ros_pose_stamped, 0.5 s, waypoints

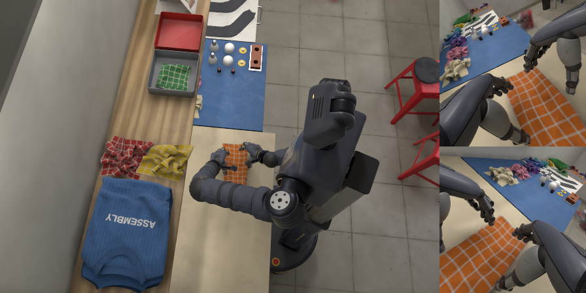R 304 -109 58, 21 19 -96, 72 -70 2, 90, tips 15 -6 124, 21 99 126, 4 99 125, -12 100 122, -28 100 105. L 377 -43 58, -25 -12 -96, -37 93 -2, 90, tips 15 6 124, 21 -99 125, 4 -99 125, -12 -100 122, -27 -97 106. Base. Camera 143 566 1784, 16 -36 -92, -90 -44 1
right_pose: {position: {x: 0.3044, y: -0.1088, z: 0.0581}, orientation: {x: -0.911, y: -0.387, z: -0.133, w: 0.047}}
right_gripper: {position: 0.0901}
right_thumb: {thumb_x: 0.0148, thumb_y: -0.0058, thumb_z: 0.1243}
right_index: {index_x: 0.0209, index_y: 0.0991, index_z: 0.1255}
right_middle: {middle_x: 0.0037, middle_y: 0.0994, middle_z: 0.1252}
right_ring: {ring_x: -0.0124, ring_y: 0.0996, ring_z: 0.1217}
right_little: {little_x: -0.0281, little_y: 0.0998, little_z: 0.1048}
left_pose: {position: {x: 0.3774, y: -0.0427, z: 0.0576}, orientation: {x: 0.183, y: -0.973, z: 0.036, w: 0.135}}
left_gripper: {position: 0.0904}
left_thumb: {thumb_x: 0.0148, thumb_y: 0.0062, thumb_z: 0.1242}
left_index: {index_x: 0.0212, index_y: -0.0990, index_z: 0.1252}
left_middle: {middle_x: 0.0039, middle_y: -0.0992, middle_z: 0.1251}
left_ring: {ring_x: -0.0124, ring_y: -0.0999, ring_z: 0.1218}
left_little: {little_x: -0.0271, little_y: -0.0968, little_z: 0.1062}
base: {forward: 0.0000, left: 0.0000, turn_left: 0.000}

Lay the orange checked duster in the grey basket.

right_pose: {position: {x: 0.3003, y: -0.0775, z: 0.0374}, orientation: {x: -0.942, y: -0.294, z: -0.161, w: 0.018}}
right_gripper: {position: 0.0900}
right_thumb: {thumb_x: 0.0149, thumb_y: -0.0057, thumb_z: 0.1243}
right_index: {index_x: 0.0208, index_y: 0.0990, index_z: 0.1255}
right_middle: {middle_x: 0.0037, middle_y: 0.0996, middle_z: 0.1252}
right_ring: {ring_x: -0.0123, ring_y: 0.0995, ring_z: 0.1212}
right_little: {little_x: -0.0281, little_y: 0.1000, little_z: 0.1049}
left_pose: {position: {x: 0.3639, y: -0.0505, z: 0.0364}, orientation: {x: 0.102, y: -0.982, z: 0.046, w: 0.153}}
left_thumb: {thumb_x: 0.0149, thumb_y: 0.0061, thumb_z: 0.1242}
left_index: {index_x: 0.0211, index_y: -0.0992, index_z: 0.1252}
left_middle: {middle_x: 0.0040, middle_y: -0.0994, middle_z: 0.1251}
left_ring: {ring_x: -0.0123, ring_y: -0.1000, ring_z: 0.1217}
left_little: {little_x: -0.0276, little_y: -0.0993, little_z: 0.1048}
base: {forward: -0.0001, left: 0.0000, turn_left: 0.000}
